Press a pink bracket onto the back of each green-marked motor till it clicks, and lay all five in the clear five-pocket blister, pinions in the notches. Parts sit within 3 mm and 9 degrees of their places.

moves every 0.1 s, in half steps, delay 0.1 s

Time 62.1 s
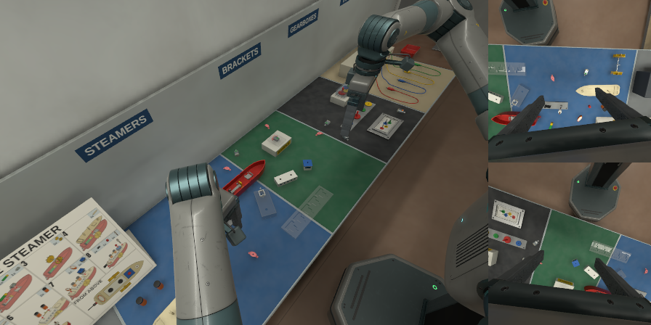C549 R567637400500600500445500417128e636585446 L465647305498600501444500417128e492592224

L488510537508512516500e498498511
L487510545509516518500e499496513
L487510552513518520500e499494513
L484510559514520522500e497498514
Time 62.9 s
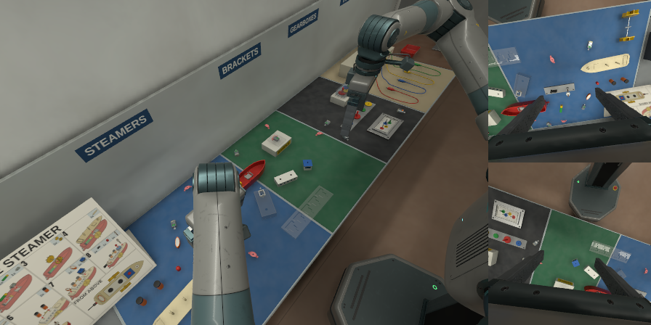C549 R567637400500600500445500417128e636585446 L460651321479596517429497429128e491592227

L490508579526528528500e498504504
L493506579527528530500e497506499
L497504579529528529500e498506497
L500502575532530529500e499510491
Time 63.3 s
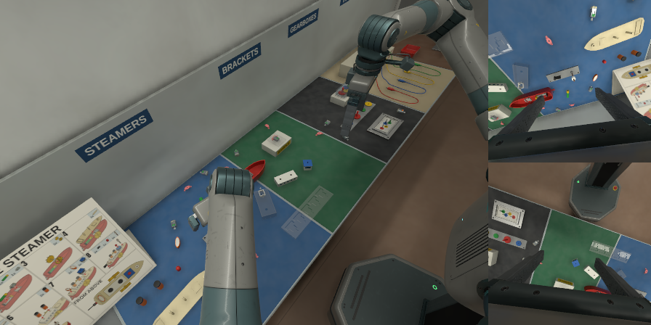C549 R567637400500600500445500417128e636585446 L458653334468589533420493440128e491592227

L502498571533530528500e500512486
L503492565536534529500e501514480
L505484562536536529500e501516476
L507472558537540533500e502516470
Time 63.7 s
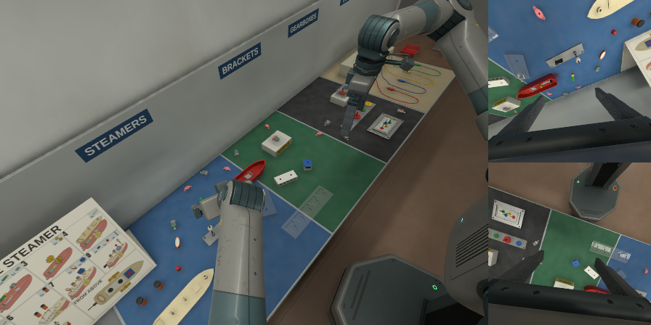C549 R567638400500600500445500417128e636585446 L458653346462575554412490453128e491593225

L511460553535546542500e501524468
L514446546534554552500e503524464
L519432540532560563500e503528462
L527422533528562575500e504526463
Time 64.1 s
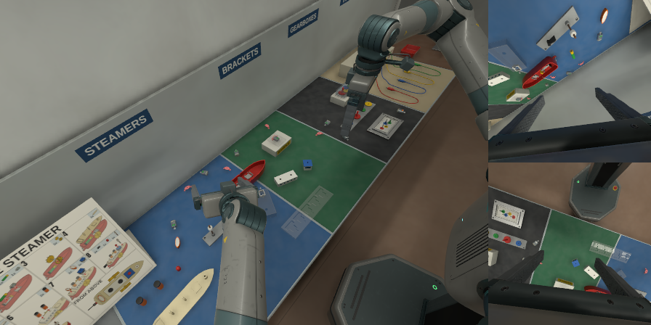C549 R567637400500600500445500417128e636585446 L459647355465554577407475474128e492596220

L536416524525564584500e504530463
L549414515522566594500
L561418505517568601500
L576426495516570610500
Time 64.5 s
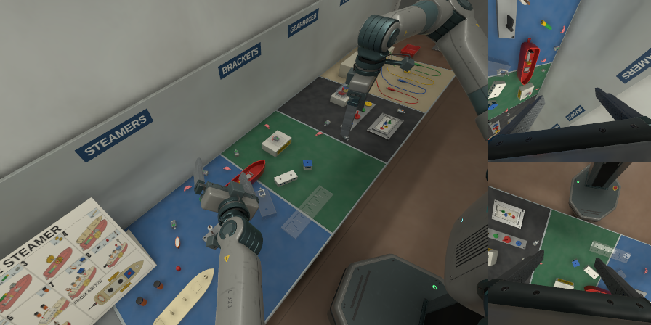C549 R567638400500600500445500417128e636585446 L464634359477528593423436500128e493600214

L594440483514572618500
L610458470514576625500
L627476456515578630500
L634494442516582631500
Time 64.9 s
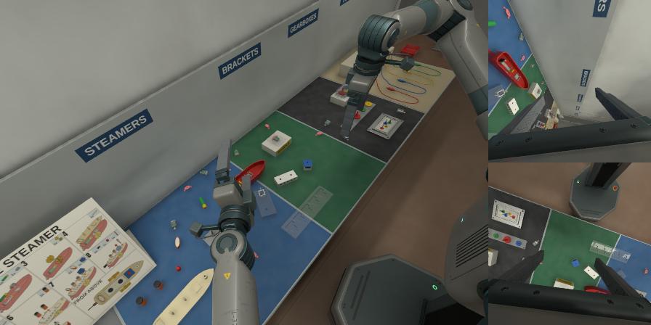C549 R567637400500600500445500417128e636585446 L479625356503513599483402514128e494603207

L638510429516582631500
L634524420518582628500e510516472
L629534412520582624500e510508476
L617540405521584618500
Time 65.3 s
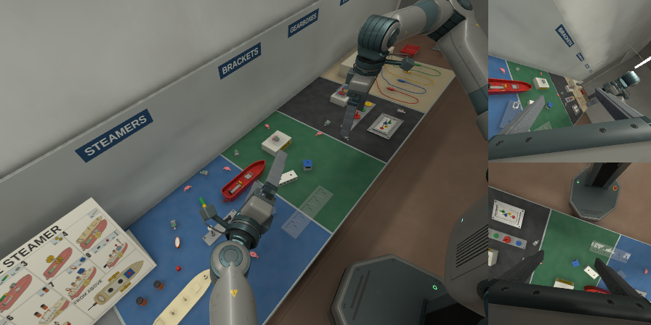C549 R567637400500600500445500417128e636585446 L500626345535519592556417496128e496607201

L605542401523584614500
L590544397525584609500
L577548396526582603500
L560548395524582597500
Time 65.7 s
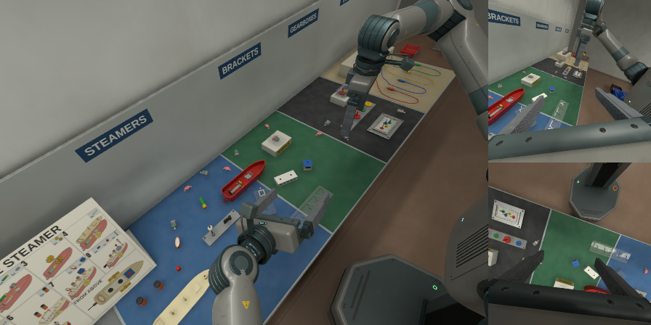C549 R567637400500600500445500417128e636585446 L517634329555538574583467455128e499608197

L546548397523582593500
L532548397520582588500
L519546398518580584500
L506544402515578579500
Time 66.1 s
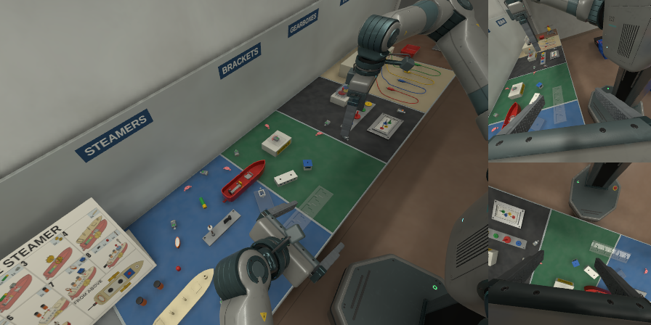C549 R567637400500600500445500417128e636585446 L524642312558560554559514420128e500610193

L494538405511576574500
L485534409507574568500
L475530413503570563500
L470526416500568558500
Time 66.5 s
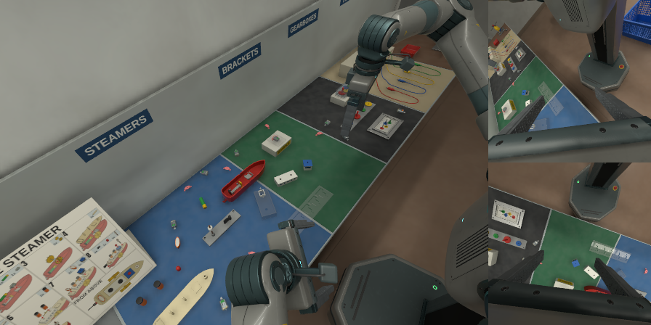C549 R567637400500600500445500417128e636585446 L522649297548580536511535407128e502610190

L464520421498564554500
L462516425497560550500
L459510429494554545500
L460506433492550542500
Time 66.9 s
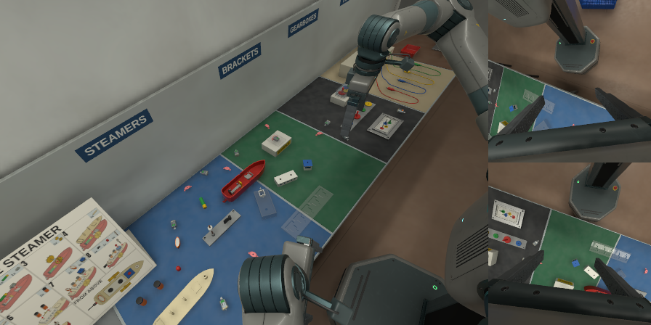C549 R567637400500600500445500417128e636585446 L516652284532592522468532411128e504610188

L461502437490546538500
L465500444489542534500
L467496450488536529500
L469494453489532527500
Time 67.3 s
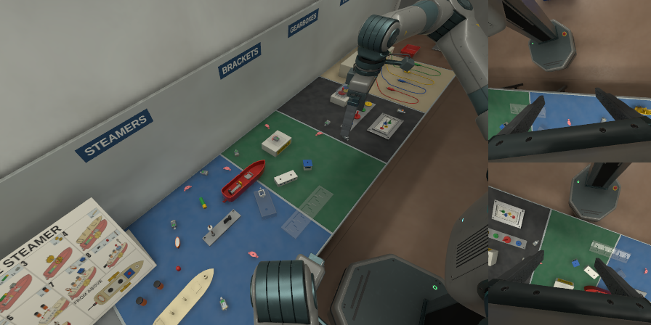C549 R567637400500600500445500417128e636585446 L510653274517598511441519422128e505610186

L472492458490528521500
L477492465491524518500
L480492470491520516500
L484494477492516513500
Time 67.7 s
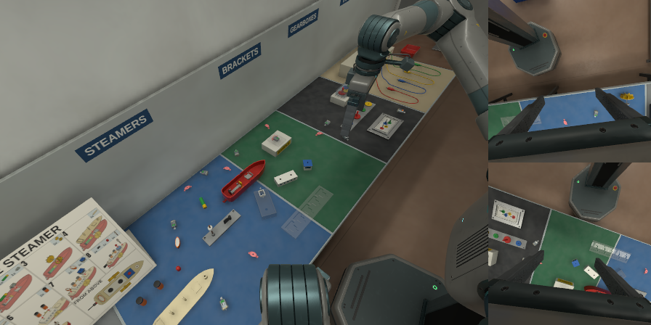C549 R567637400500600500445500417128e636585446 L505652268506600504428507431128e506610185

L488494482494512509500
L494496487
L498496494498504504500
hold
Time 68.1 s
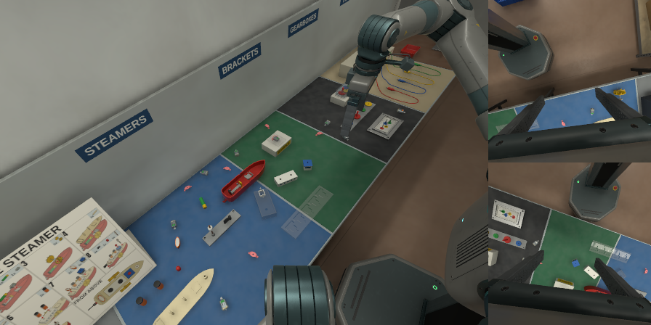C549 R567637400500600500445500417128e636585446 L503651265501600500423501436128e507610184

hold
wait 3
L504496499
hold
hold
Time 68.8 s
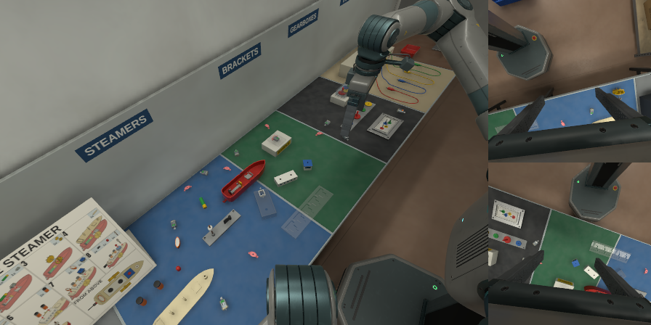C549 R567637400500600500445500417128e636585446 L503651265500600500423500437128e507610184

hold
hold
B503503497
B512510490
B523521480
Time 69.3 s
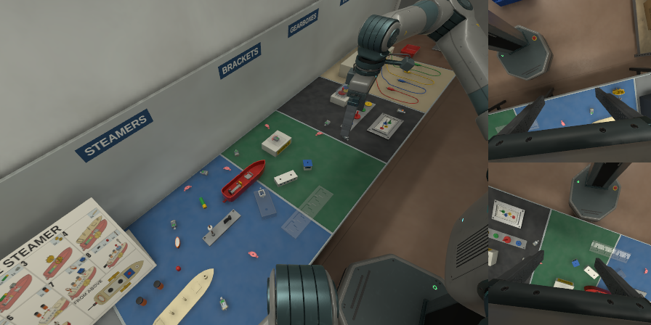C549 R567637400500600500445500417128e636585446 L503651265500600500423500437128e506610185

B534530472
B542536466
B546539462
B546539462
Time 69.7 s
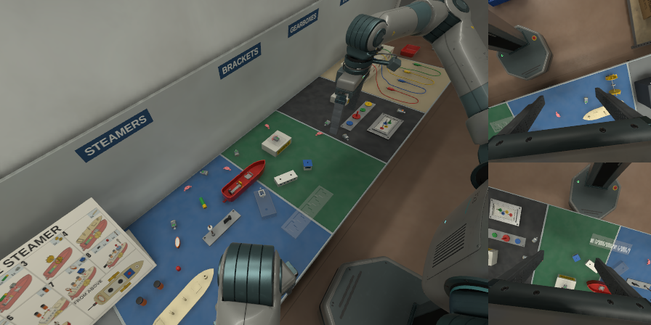C549 R558638403500600500439500421128e631585444 L484651273500600500418500443128e482610193

B542536465
B534529471
R508498500 B523520479
B512510489
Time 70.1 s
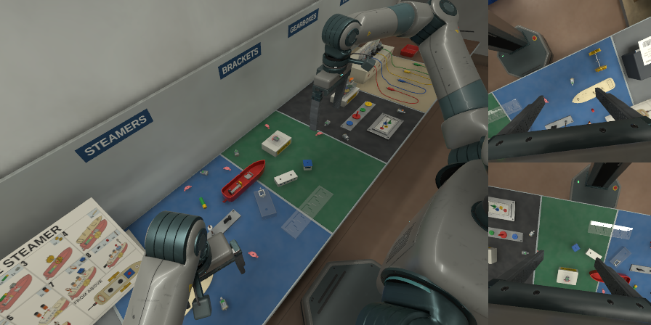C549 R546638408501600500431500428128e624585441 L460652286501600500413500451128e450610206

L510494499
hold
hold
hold
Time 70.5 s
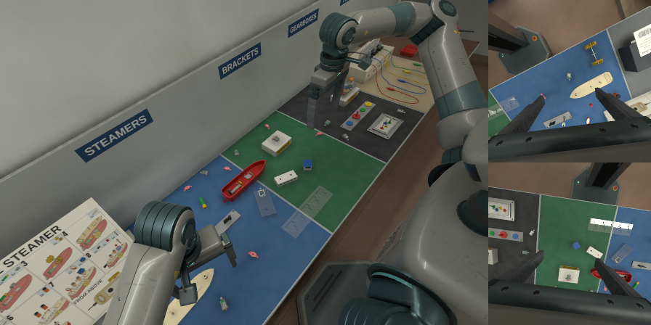C549 R546637409500600500430500429128e623585441 L457651289500600500412500453128e445610209

hold
hold
hold
hold
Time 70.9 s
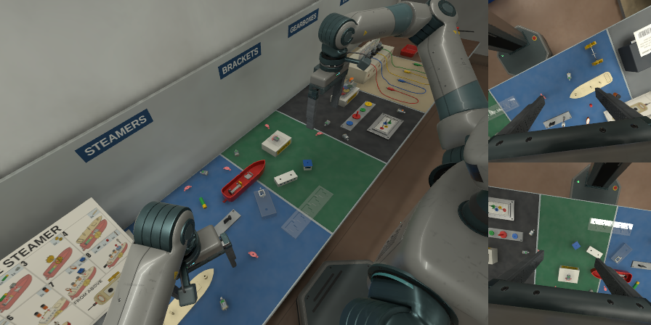C549 R545638409500600500430500429128e623585441 L456651289500600500412500453128e445610209

R507508513500504500460 L503504500500500500460
R511520528500508500460 L501514499500500500460
R520542559500516500460 L501534499500500500460
R530562586500526500460 L503550497500500500460
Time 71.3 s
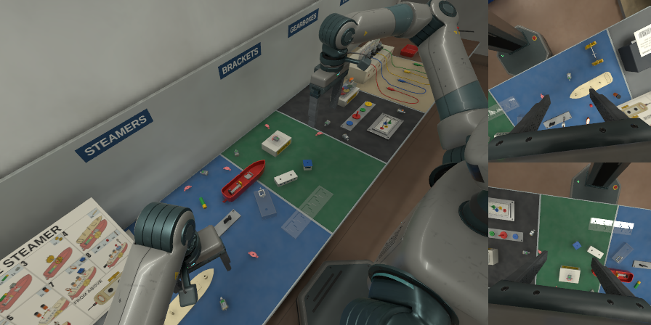C549 R546639410500600500429500430095e624586441 L456652289500600500412500453087e445610209

R540580613500534500460e565564520 L506572497500500500460
R544594629500540500487e571568517 L503588497500500500470
R545604636501544501500e571572514 L503600497
R544612631501544501500e562572511 L503602497501500501500
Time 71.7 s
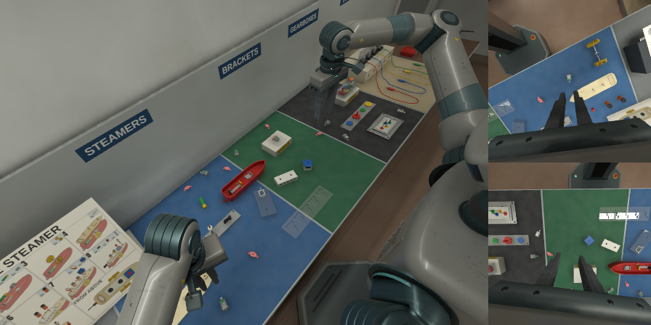C549 R551650426500600499418500443044e633595444 L457662289500600500412500453017e445614207

R538622615503544500500e550570510 L503594497
R534628593503540500500e535560507 L503582497
R523624562503534500500 L503566497
R514610534501524501500 L501554499
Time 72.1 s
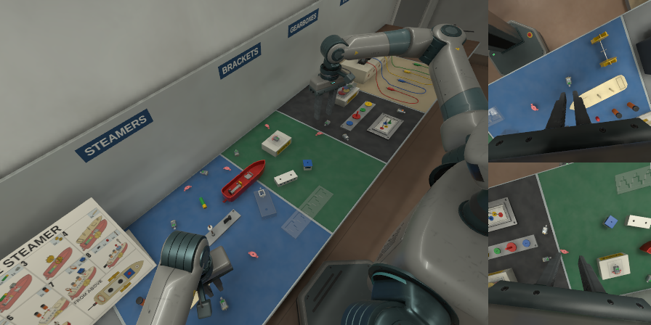C549 R557669446500600499407500464044e642606446 L457678288500600500412500453017e446620205

R506584514501514501500 L501538499
R503558506 L501526499
R501532501
hold
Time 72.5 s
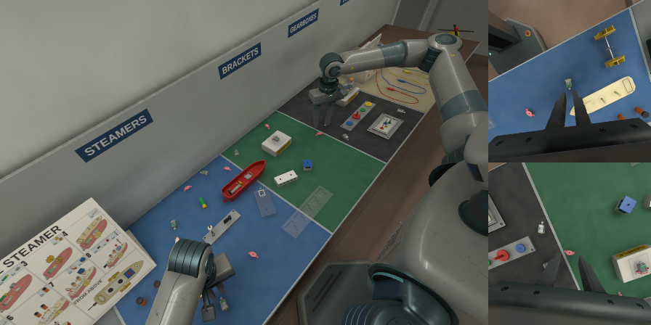C549 R558685450500600500403500474044e644613447 L457686288500600500412500453017e446622204

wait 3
R501498499
hold
R503496497
hold
hold
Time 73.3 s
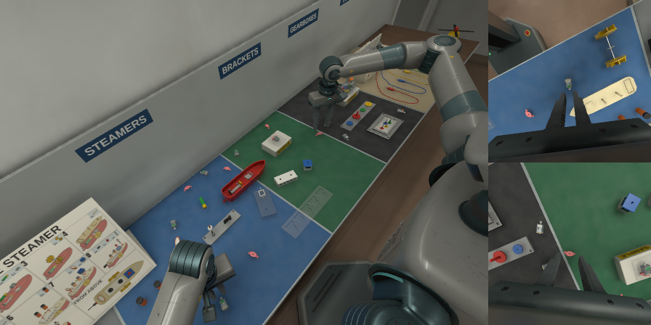C549 R559687450500600500403500474044e644614447 L457686288500600500412500453017e446622204

hold
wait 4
R501508499500502500500 L500510500
R500520500500504500500 L500522500500498500500
R501536501500506500500 L499540499
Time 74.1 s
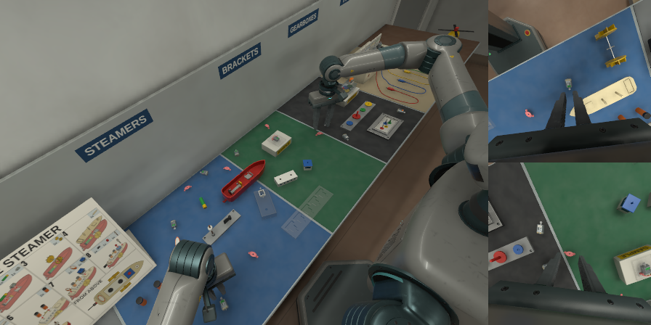C549 R559686450500600500403500474044e644614447 L457687288500600500412500453017e446622204

R500546503500506500500 L499548499
R501548501 L500546500
R501542499 L501536499
R501530499 L501524499
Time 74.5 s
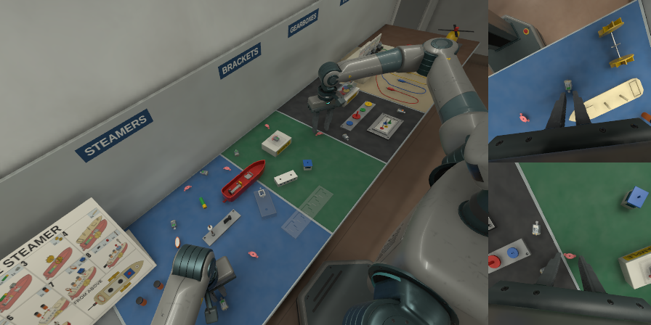C549 R559693451500600500403500477044e643617447 L456694288500600500412500452017e446625204

R501520499 L504516496
hold
hold
L501500499
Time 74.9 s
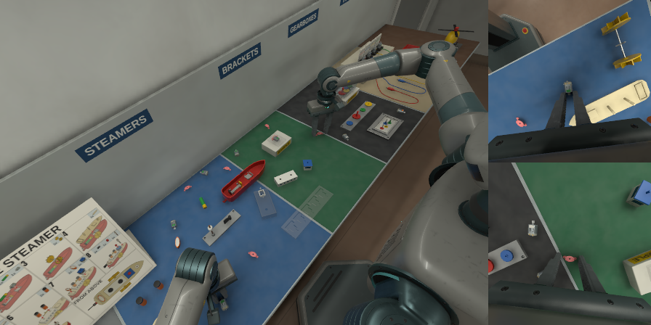C549 R559697451500600500403500478044e643618448 L457697288500600500412500452017e446626204

hold
R501498499500500500460 L501498499500500500483
R501498499500500500460
R501498499500500500460
R501498499500500500490
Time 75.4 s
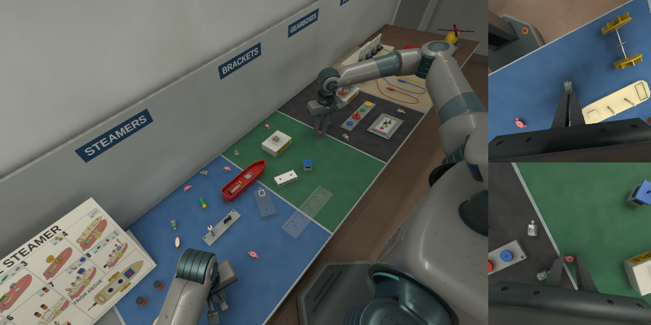C549 R559698451500600500403500478023e643619448 L457697288500600500412500452005e446626204

R501498499500500500490
R501498499500500500490
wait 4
R501484501 L500484500
R501464499 L501464501500498500500
R497428492497506503500e501466496 L504434507503490497500
R489398477493514507500 L514408517506478494500e497468508
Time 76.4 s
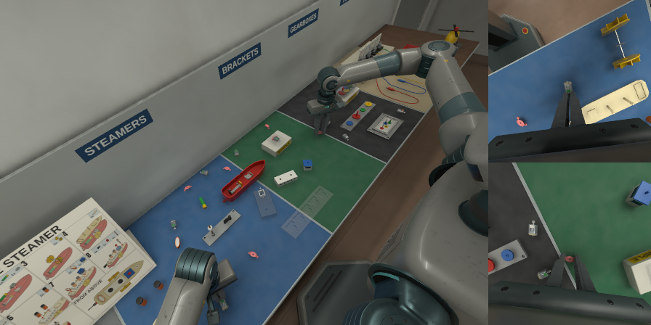C549 R558696451500600500403500478023e643618447 L457696288500600500412500452004e446625204

R470380448484528513500 L530396544513454484500
R452380415476540518500 L547398575517430475500
R433402383468548521500 L567422609518412465500
R421426362463552523500 L578448634517402458500
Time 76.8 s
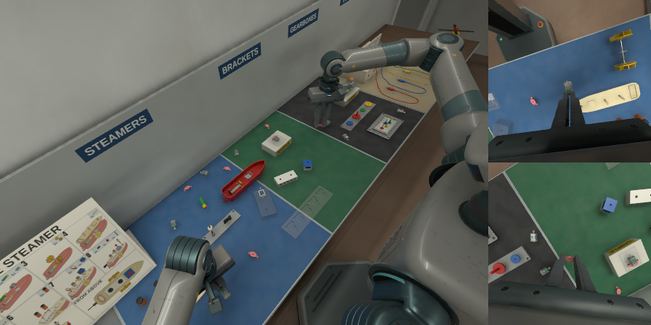C549 R555679444494600494401493490023e644611446 L460681294506600506424508435004e445620206

R414446349459552521500e472488503 L588470650513398450500e462478589
R409456342456552518500e465490504 L592482657510396445500e463482593
R409458339453550518500e459490504 L594486658507396439500
R408460337451550516500e452496506 L594488658504400436500
